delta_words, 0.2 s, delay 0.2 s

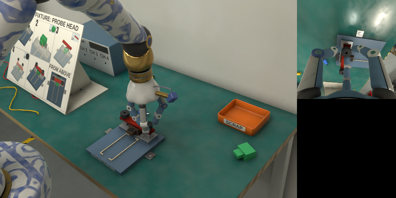R -65 579 725, 0 100 0, -90 0 -43, 28, tips 0 -23 146, 20 11 146, -17 12 146. Base. Camera 651, -6 57 82, 99 11 0

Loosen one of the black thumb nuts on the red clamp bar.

R left 1 down 1 tipnear 1 cw 52 open 10t500496500i504502500m494502500 B500500500
